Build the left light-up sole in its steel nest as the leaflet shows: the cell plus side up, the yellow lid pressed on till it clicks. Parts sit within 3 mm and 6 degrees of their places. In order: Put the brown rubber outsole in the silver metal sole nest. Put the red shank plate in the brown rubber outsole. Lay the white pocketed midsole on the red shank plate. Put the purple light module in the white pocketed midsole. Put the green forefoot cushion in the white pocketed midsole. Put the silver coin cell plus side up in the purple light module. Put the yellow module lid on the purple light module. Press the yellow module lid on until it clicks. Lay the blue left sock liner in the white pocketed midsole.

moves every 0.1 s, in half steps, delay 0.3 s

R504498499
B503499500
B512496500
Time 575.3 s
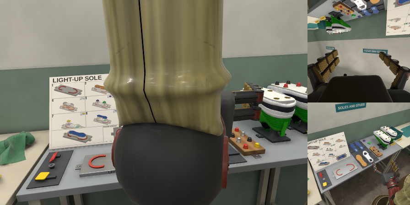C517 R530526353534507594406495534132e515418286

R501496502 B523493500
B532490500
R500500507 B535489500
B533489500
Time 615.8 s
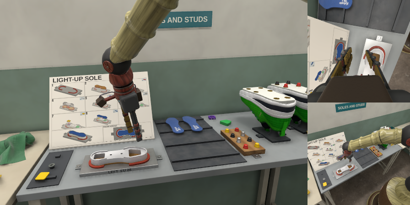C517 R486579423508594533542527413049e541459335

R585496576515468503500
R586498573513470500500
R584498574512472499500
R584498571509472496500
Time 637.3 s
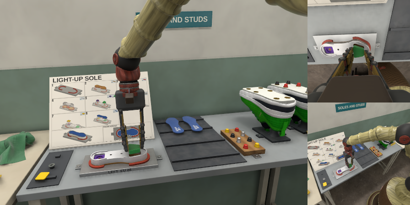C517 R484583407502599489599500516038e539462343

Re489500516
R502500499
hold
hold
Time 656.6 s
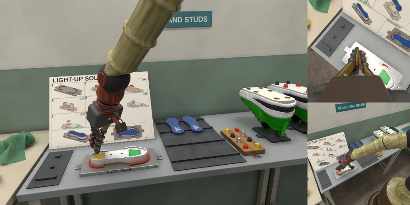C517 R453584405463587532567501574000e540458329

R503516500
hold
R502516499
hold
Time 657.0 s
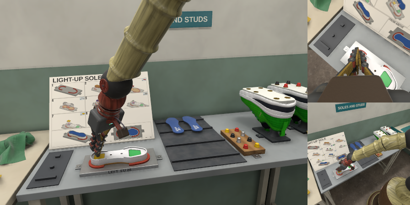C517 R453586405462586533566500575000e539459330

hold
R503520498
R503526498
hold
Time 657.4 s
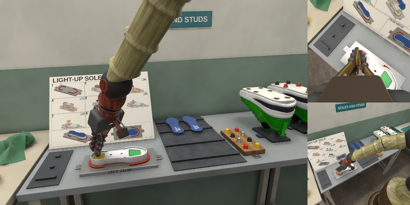C517 R453586405462586533566500575000e538459330

hold
R504500499
R510476503502502499540
R538454514506506501540
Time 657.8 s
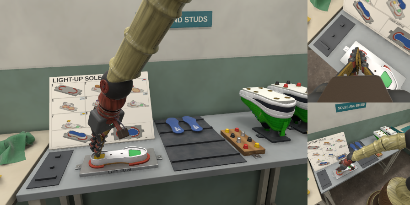C517 R453587405462586533566500575000e538460330

R571438524510512503540
R597448535511518502540
R606466543511522502540
R606482550511522502540
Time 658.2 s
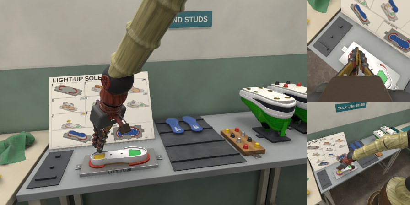C517 R457582407463586536568498574001e541458328

R606484553508522501538
R605484556506522501500
R605484558504522502500
R603490562500522500500
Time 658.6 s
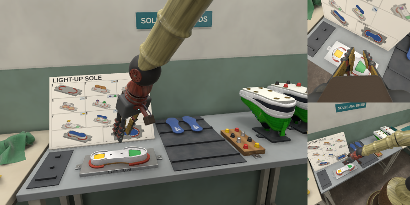C517 R477576416467582547577494563034e553454322

R599490568496522498500
R594496577489522498500
R589502581483524498500
R575508586476522495500
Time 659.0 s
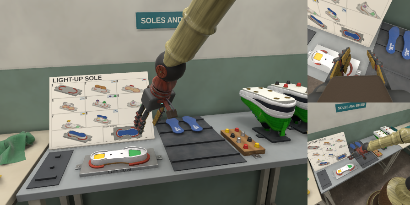C517 R498573427474581552586495551058e559452322

R561512584470520493500
R545518579466520491500
R531520574466518491500
R524520567466516491500
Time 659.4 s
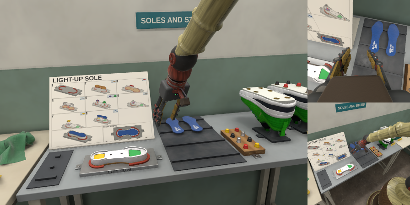C517 R514574443482588544592499539058e560453332

R524520567464516489500
R524518565466516488500
R522518561472514489500
R517518545478512491500
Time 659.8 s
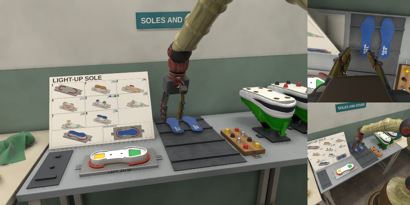C517 R520579458491597521596503527058e556461353

R511516527485508494500
R506508511
R502500503
hold
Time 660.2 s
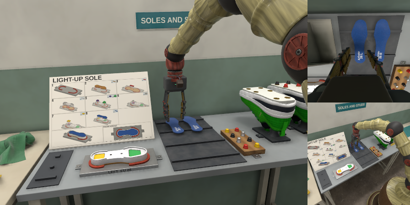C517 R524583469499600502598500518058e553476372

hold
R499498498500500500500
hold
hold
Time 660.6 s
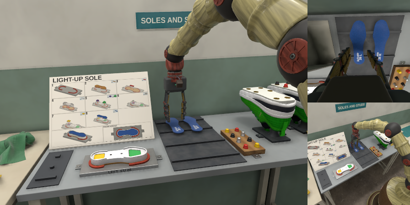C517 R525584470500600500599500517058e552479376

R500516497500498500500
R499536498501496502500
R499544498
R499532498
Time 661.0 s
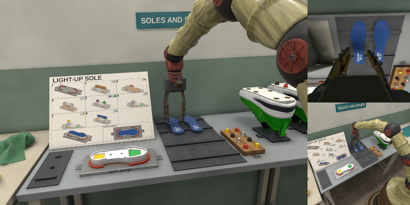C517 R524584471500600500599500517058e552479376

R500516497
hold
hold
R502496499500500500480
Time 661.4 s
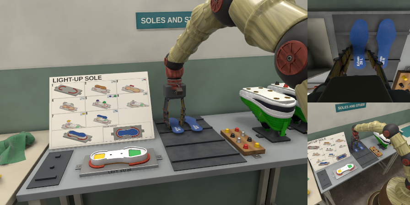C517 R524592471500600500598500519058e552482378

hold
hold
hold
R500496497
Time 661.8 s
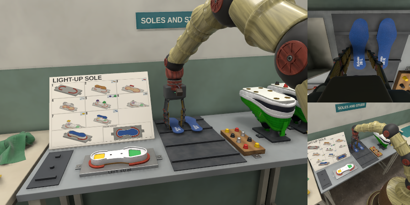C517 R524593471500600500598500519058e552482378

hold
hold
hold
hold
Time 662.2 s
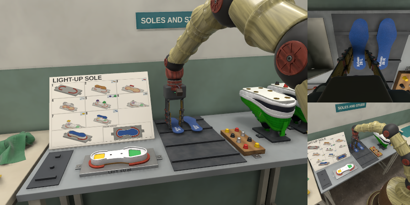C517 R524593471500600500598500519042e552482378

R500496497500500500496
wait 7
R499498498
hold
hold
hold
R500474497
R500448493500502500500
R488424471500514500500
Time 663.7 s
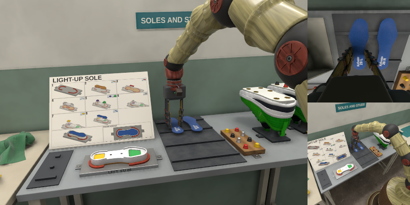C517 R524593471500600500598500519042e551482378

R476426445500530500500
R459440420500546500500
R451460406500556500500
R447474400499560498500
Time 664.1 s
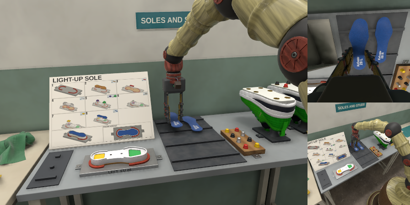C517 R521581466499600501600500509042e552475371

R443476402498560501500
R439480403498560501500
R436484406498562501500
R431490409498562501500
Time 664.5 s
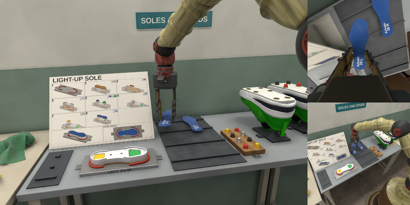C517 R512575449500600501597500474042e550467360

R428496412498560501500
R423504418498560501500
R416510423498560501500
R414516430498558501500
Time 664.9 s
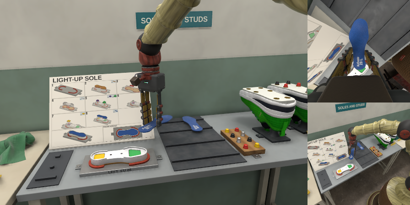C517 R498573430500600501577501436042e547461348

R414520433500556503500
R416524436500554503500
R425526441500548503500
R450532460500532503500
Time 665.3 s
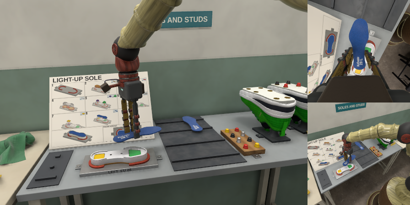C517 R480576415501600501545500411042e540460342

R477534480500516503500
R498524494
R503506500
hold
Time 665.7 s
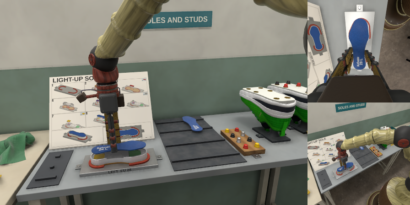C517 R467583405500600501518501402042e533463340

hold
hold
hold
hold
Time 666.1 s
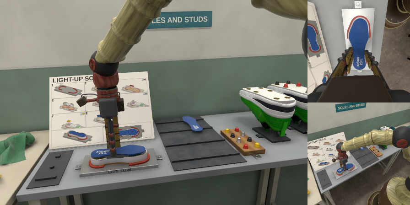C517 R466585405500600500517500401042e532464341

R504496502
hold
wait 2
R503506498500502500500
R503514498
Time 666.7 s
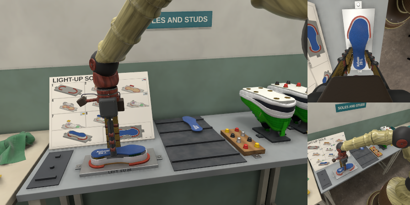C517 R467585406500600500517500401042e532464341

R503514498
hold
hold
R503498500500500500510
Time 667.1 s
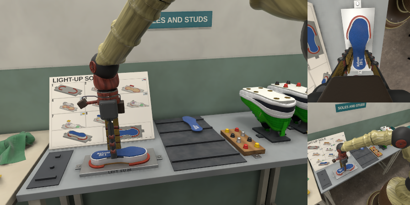C517 R467587405500600500516500401042e531464342

R503498500500500500508
hold
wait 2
R503498498
hold
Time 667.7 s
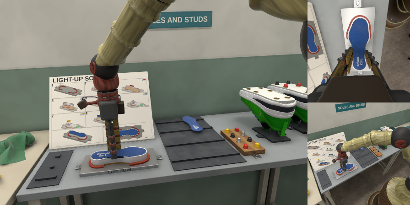C517 R467587405500600500516500401044e531465342

hold
hold
hold
R502476499
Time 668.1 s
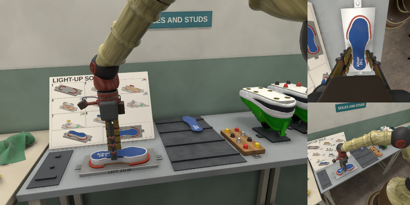C517 R467587405500600500516500401050e531465342

R505454496502500503500
R513434490508500511500
R523432480517500519500
R526434475524500525500
R529444473524500525500
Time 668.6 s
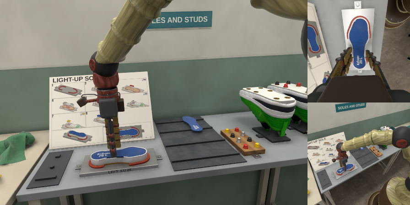C517 R467584405499600501516501401050e532463340

R529450473524500525500
R529452475524500525500
R528452474524500525500
R526454475523500523500
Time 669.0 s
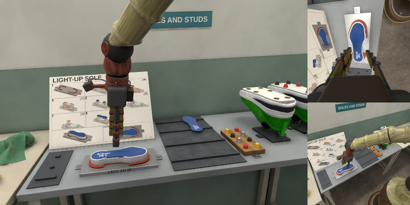C517 R471571401484598515515518403050e547453326

R520464480518500517500
R515474486511500512500
R508486494505500506500
hold
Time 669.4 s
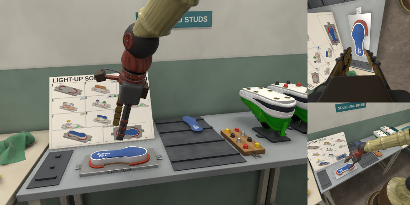C517 R477563395468589531510536407050e562447310

hold
hold
hold
hold
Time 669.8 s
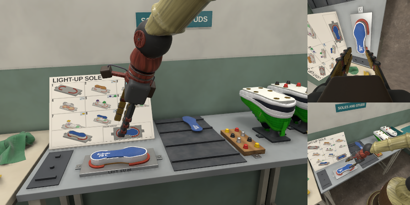C517 R478559394463586536508542410050e567447306

hold
hold
hold
hold
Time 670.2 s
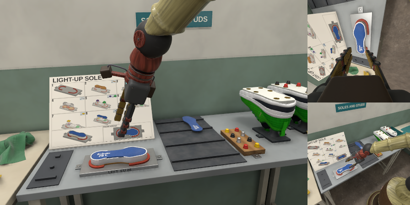C517 R478560394463586536508542409050e567447306

hold
hold
hold
hold
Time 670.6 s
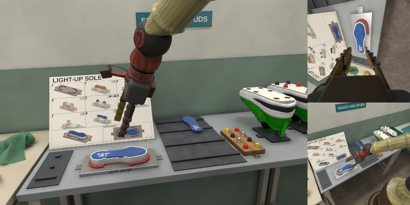C517 R478560394463586536508542409050e567447306

done
